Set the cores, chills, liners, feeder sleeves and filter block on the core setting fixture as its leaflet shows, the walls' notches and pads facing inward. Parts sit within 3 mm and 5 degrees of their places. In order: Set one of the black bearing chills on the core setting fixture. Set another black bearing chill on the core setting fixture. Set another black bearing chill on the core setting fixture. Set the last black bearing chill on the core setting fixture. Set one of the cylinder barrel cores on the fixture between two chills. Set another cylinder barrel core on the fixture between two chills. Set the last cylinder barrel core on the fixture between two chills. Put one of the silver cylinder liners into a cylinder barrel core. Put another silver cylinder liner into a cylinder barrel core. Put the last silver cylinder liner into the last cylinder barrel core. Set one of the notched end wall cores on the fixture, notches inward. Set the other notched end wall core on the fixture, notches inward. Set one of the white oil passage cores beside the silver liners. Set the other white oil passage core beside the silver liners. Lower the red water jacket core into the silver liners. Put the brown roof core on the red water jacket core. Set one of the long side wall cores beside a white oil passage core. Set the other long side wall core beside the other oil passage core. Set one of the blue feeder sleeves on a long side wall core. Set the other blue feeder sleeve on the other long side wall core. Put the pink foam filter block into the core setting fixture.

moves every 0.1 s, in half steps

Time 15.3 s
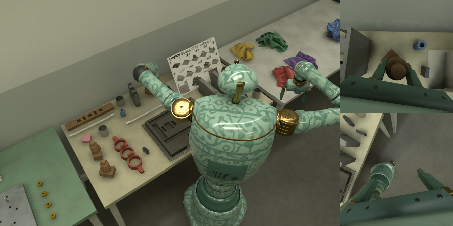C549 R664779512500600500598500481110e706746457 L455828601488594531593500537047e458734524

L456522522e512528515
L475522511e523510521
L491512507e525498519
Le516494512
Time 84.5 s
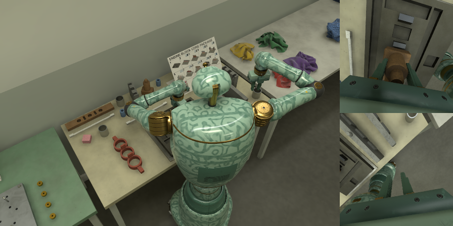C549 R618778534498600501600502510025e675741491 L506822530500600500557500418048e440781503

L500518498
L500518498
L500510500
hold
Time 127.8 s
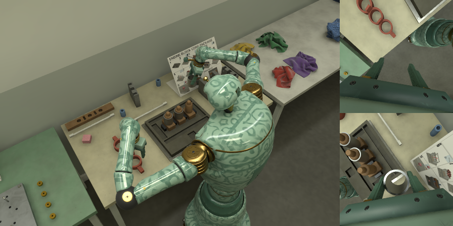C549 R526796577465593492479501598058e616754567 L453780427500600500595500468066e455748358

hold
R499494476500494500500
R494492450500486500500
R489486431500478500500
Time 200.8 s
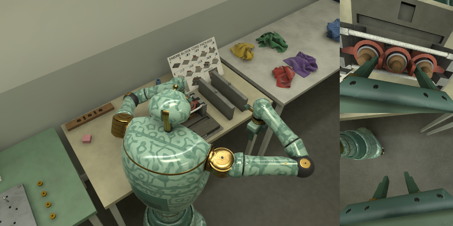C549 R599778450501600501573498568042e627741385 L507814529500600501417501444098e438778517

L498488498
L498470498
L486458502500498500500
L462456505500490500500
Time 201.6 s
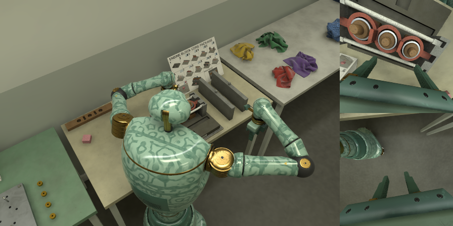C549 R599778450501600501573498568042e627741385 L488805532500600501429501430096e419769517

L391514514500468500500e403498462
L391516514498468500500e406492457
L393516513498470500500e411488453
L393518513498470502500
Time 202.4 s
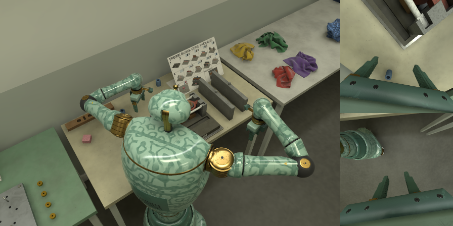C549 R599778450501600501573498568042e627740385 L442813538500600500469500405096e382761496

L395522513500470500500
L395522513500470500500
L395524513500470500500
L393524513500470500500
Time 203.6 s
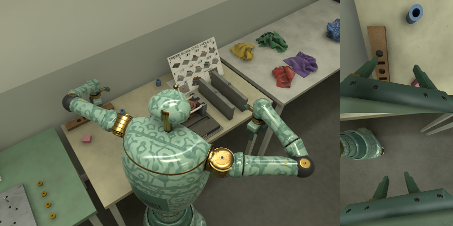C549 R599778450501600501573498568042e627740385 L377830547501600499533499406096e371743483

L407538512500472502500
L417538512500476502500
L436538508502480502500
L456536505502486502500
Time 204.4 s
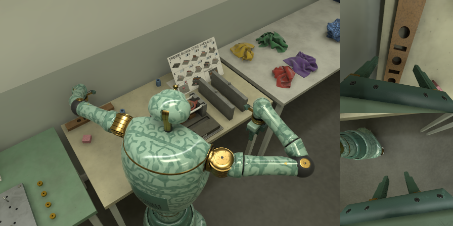C549 R599778450502600501573498568042e627740385 L353843550501600500556499417096e375758488

hold
hold
hold
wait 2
L502512500
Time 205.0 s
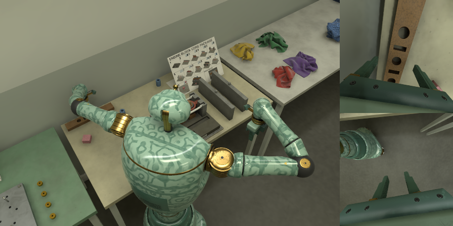C549 R599778450502600501573498568042e627740385 L353843550501600500556499417096e375758488

L502524500
L500530500
L500532500500500502500
L500526498
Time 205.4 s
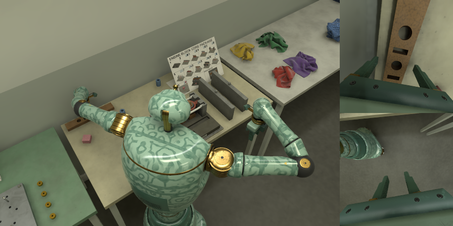C549 R599778450502600501573498568042e627740385 L354849550500600500556500417096e377763490

L500520498
L498510500
L500504500
hold
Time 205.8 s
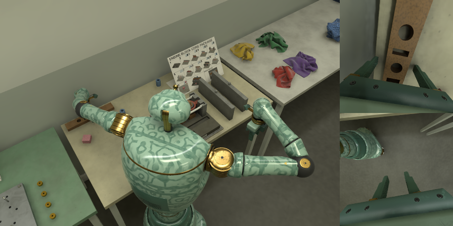C549 R599778450502600501573498568042e627740385 L354852550500600500556500417096e379765490

L500498498500500500460
L500498500500500500460
L500500500500500500463
hold
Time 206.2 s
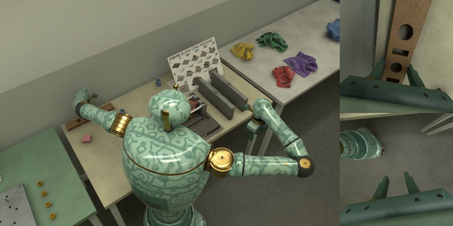C549 R599778450502600501573498568042e627740385 L354852550500600500556500417056e379765490

hold
hold
L502482500
L506462499
L524444497
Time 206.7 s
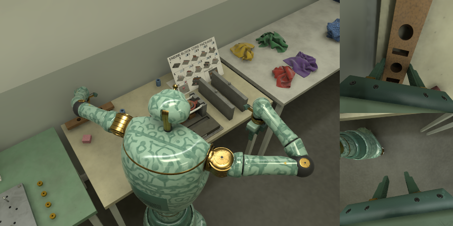C549 R599778450502600501573498568042e627741385 L355848550500600500556500417056e377762489

L552434494
L575436489
L589442487500500498500
L597448486
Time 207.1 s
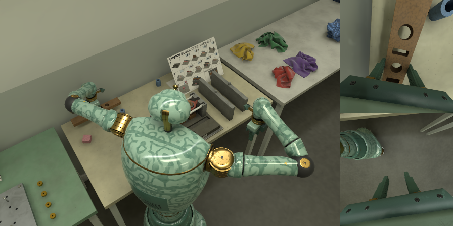C549 R599778450502600501573498568042e627740385 L369837548499600500556500417056e372748484

L601452487
L601454487
L603456487
L603458487
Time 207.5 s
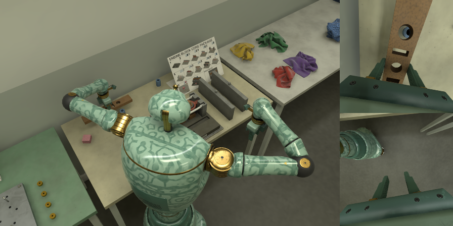C549 R599778450502600501573498568042e627740385 L392827545499600499556500417056e371742483

L605462487
L607464487
L607464487
L607464489502500498500
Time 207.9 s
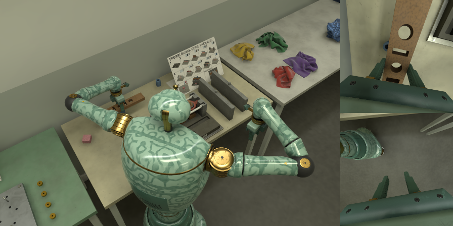C549 R599778450502600501573498568042e627740385 L415820541499600499556500417056e372746485

L607464489
L607466489e531554538
L607468487
L607468487
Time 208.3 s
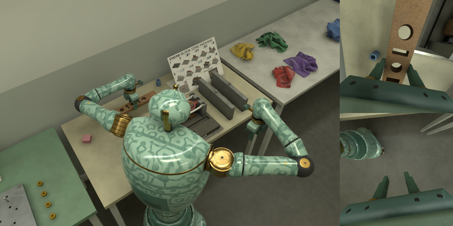C549 R599778450502600501573498568042e627741385 L437814539499600500557500418056e379758493

L607470487
L607472485
L607472485500500498500
L607472485
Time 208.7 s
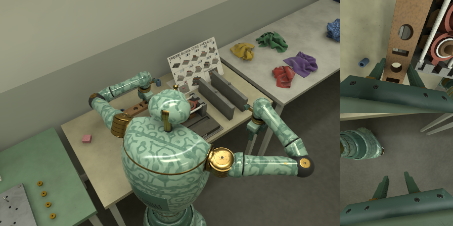C549 R599778450502600501573498568042e627741385 L460808536499600500557500418056e393766505

L607474487
L605476485
L605476485
L605478485
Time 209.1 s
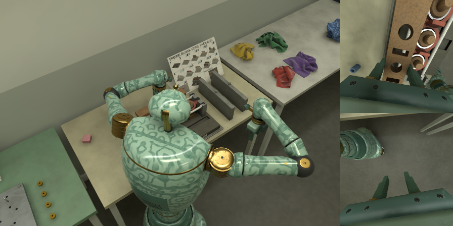C549 R599778450502600501573498568042e627741385 L483804533499600500557500418056e412766516

L605482485e596500528
L597488484
L585494485
L561502490
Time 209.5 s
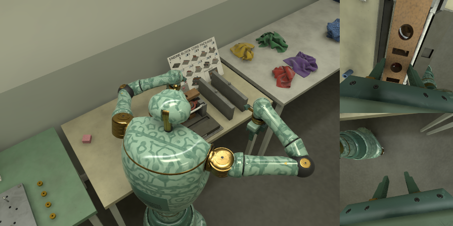C549 R599778450502600501573498568042e627740385 L502803530499600500556501417056e432765521

L540508495
L520506496
L508502497
hold
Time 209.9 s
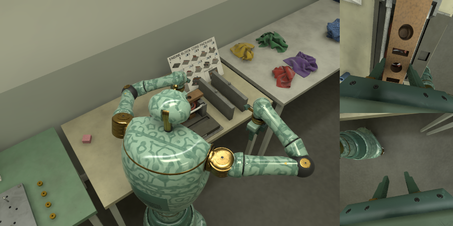C549 R599778450502600501573498568042e627740385 L507805530499600500556500417056e437767521

hold
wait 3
L498496498
L498496496
hold
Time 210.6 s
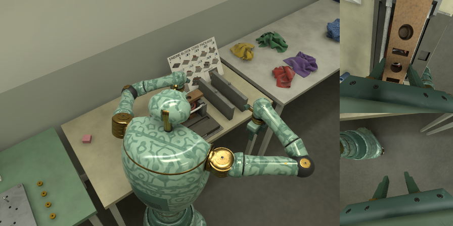C549 R599778450501600501573498568042e627740385 L506805530499600500556500417056e437767521

L498494498
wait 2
L500498498
L500500498502500502500
L500504498
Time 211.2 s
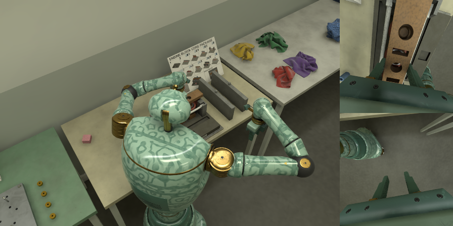C549 R599778450502600501573498568042e627740385 L506805530499600500556500417056e437767521

L500508498
L500514498
L500514500
L500516500
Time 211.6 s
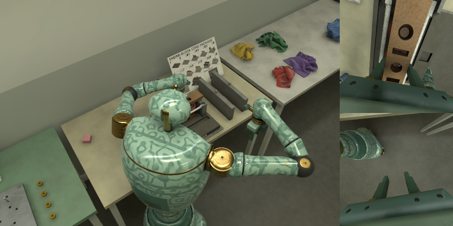C549 R599778450502600501573498568042e627740385 L506809530498600501556502417056e437769520

L500520498e501524492
L500514498e501520494
L498506498
L500500498
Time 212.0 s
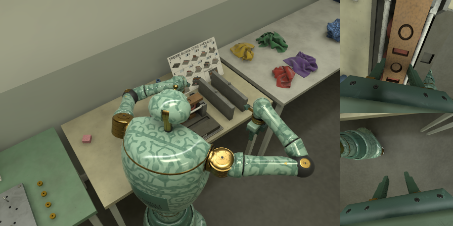C549 R599778450501600501573499568042e627741385 L506813530498600500556501417056e437773519

hold
hold
hold
L500500498500500500514
L500500498500500500508
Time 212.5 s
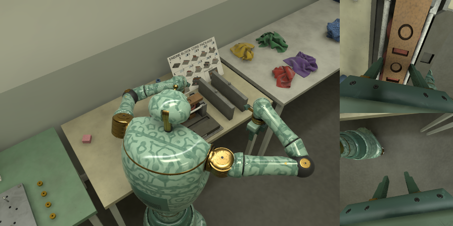C549 R599778450502600501573498568042e627741385 L506813530499600500556501417070e437773519

hold
hold
L498490498
L498474498
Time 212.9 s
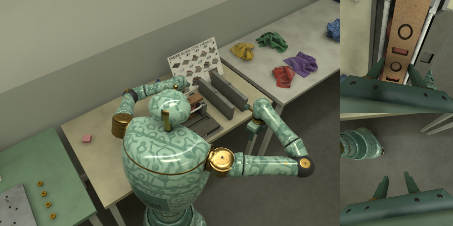C549 R599778450501600501573498568042e627741385 L506812529499600500556501417064e437773519

L494454499
L484438498
L465432494
L442432487
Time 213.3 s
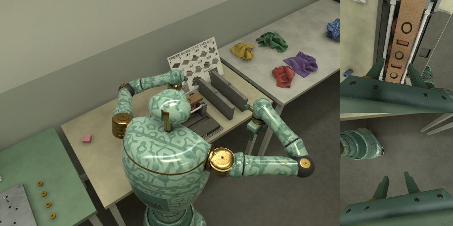C549 R599778450501600501573498568042e627741385 L501799529499600501556501417064e433763522

L425436483
L415442482e418462490
L409450483
L407456481498500500500
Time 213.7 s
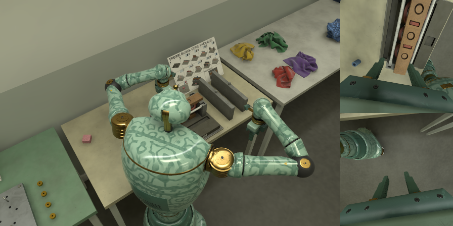C549 R599778450501600501573499568042e627741385 L483787525499600501556501417064e416754520

L407462479
L405464480
L407470483
L415478484
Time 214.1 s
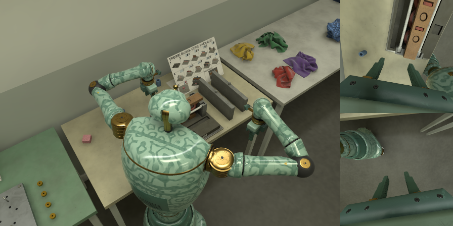C549 R599778450501600501573498568042e627741385 L463780521500600501556501417064e397748511

L430486485
L444492489
L463496493
hold
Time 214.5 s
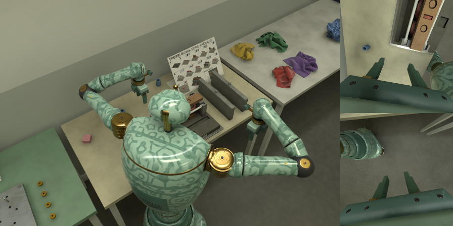C549 R599778450501600501573498568042e627741385 L453779519499600500556501417064e387746503

hold
L500500500
hold
B501498503
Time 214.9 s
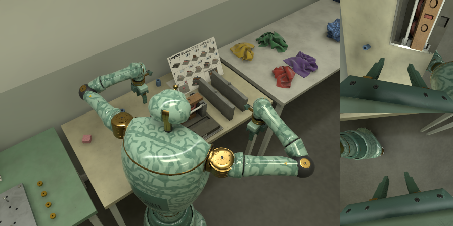C549 R599778450501600501573498568042e627741385 L453779519499600500556501417064e386746503

B505492515
B510484531
B514476546
B518471558
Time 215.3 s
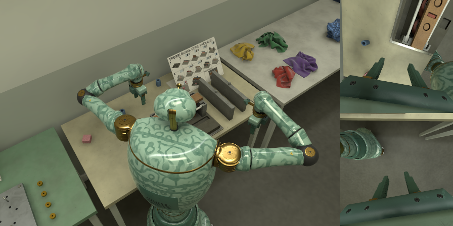C549 R603778463501600501566498576042e635741398 L450779516499600500565501424064e386746495

B521467566
B522465569
B521466566
B519470559
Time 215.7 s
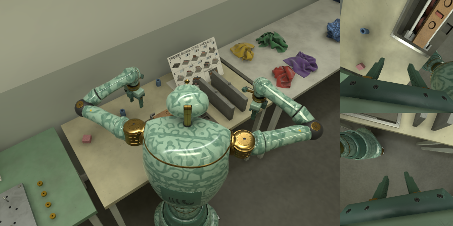C549 R607778484501600501551499586042e651741430 L447779510499600500577501436064e387746475

B516474550
B511481536
B506490519
B503494511
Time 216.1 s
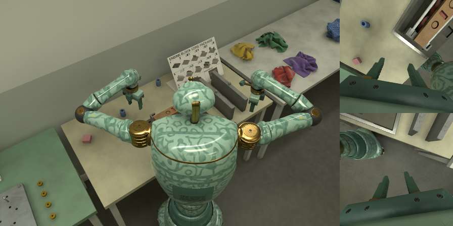C549 R607779498501600501541499591042e657741449 L445779506499600500584501445064e390746465

B502490517
B502481532
L504498500500500500500 B504471548
L506498499 B506464559
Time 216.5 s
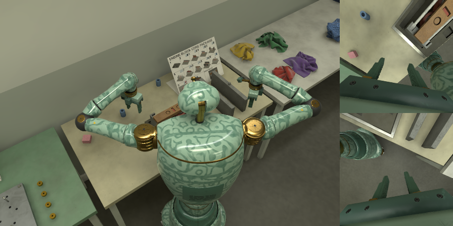C549 R606778508501600501531498595042e661741462 L445779497499600500590500455064e394746453

B507460566
B507459569
B507461566
B506465559
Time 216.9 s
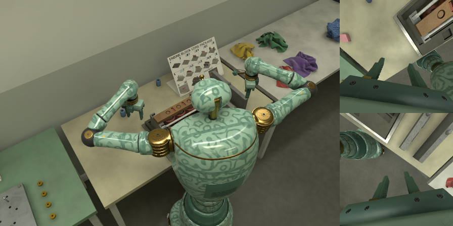C549 R604778526501600501511498599042e666741492 L447779484499600500597501474064e406746430

B504472547
B502480533
B501490516
hold
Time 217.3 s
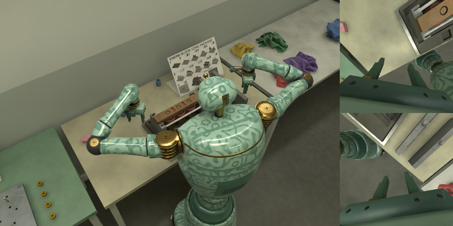C549 R601778533500600501503499600042e666741507 L449779478499600499598501482064e414746419

hold
hold
hold
R499502522500510500500
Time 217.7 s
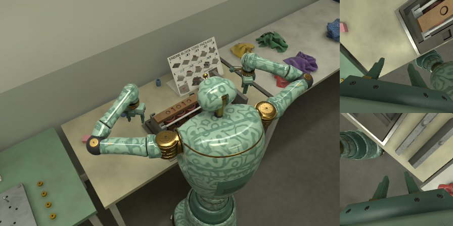C549 R601778534501600502504498600042e666741507 L449779478499600499598501482064e414746419

R494504545500522500526
R490512564500532500500
R490520578502538502500
R489528586502542502500
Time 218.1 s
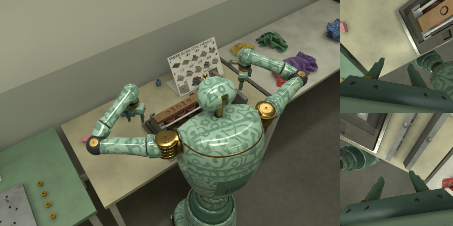C549 R599782549500600501528499596068e662741512 L449779478499600499598501482064e414746419

R489534590502542500500
R487538592502544500500
R487542590502544502500
R489548588502542502500
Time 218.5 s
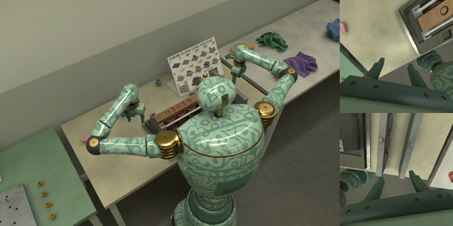C549 R596790568500600500558500582068e652744521 L449779478499600499598501482064e414746419

R491550586504540501500
R490554582504540501500
R490558578504538500500
R492560565502532500500
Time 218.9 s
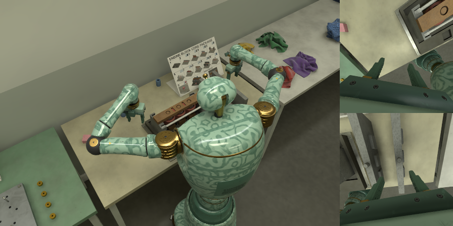C549 R594802585500600500578500562068e641749528 L449779478499600499598501482064e414746419

R494556549502524502500
R496548533504516501500
R498538518504508500500
R499522508502504500500
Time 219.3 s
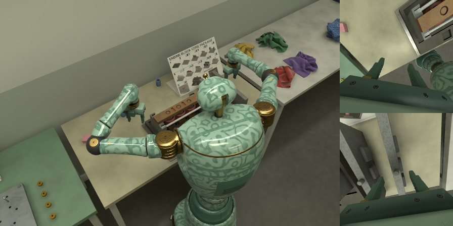C549 R594812592500600501584500554068e633754530 L449779478499600499598501482064e414746419

hold
hold
R500498498
R500500498
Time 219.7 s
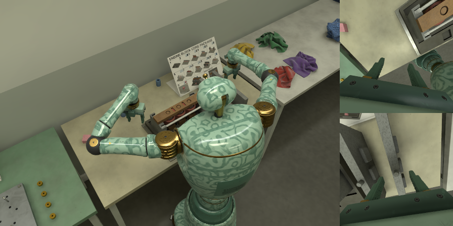C549 R593813592500600501584500554068e633754531 L449779478499600499598500482064e414746419

R498514500500500502500
R498530500500498504500
R498542498
R500548498
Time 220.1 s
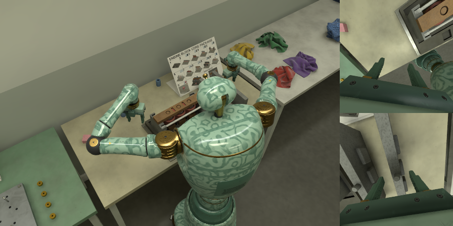C549 R593820592498600501584501554068e633757530 L449779478499600499598500482064e414746419

R500550498
R500546500
R500536500
R500526498
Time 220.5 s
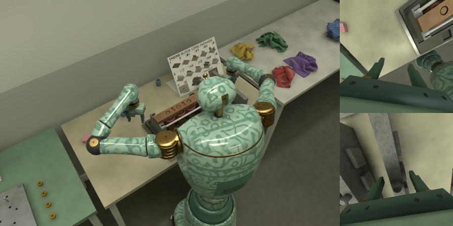C549 R593828592498600501584501554068e631762530 L449779478499600499598500482064e414746419

R500514500
hold
hold
R502498498500500500460
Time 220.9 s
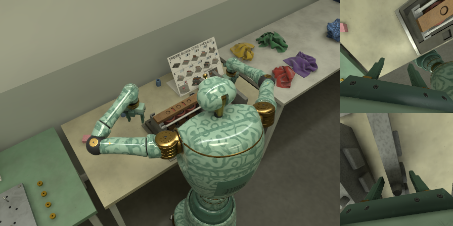C549 R593830592498600501584501554068e630763530 L449779478499600499598500482064e414746419

R502498498500500500460
R500498500500500500460
R500500500500500500484
hold
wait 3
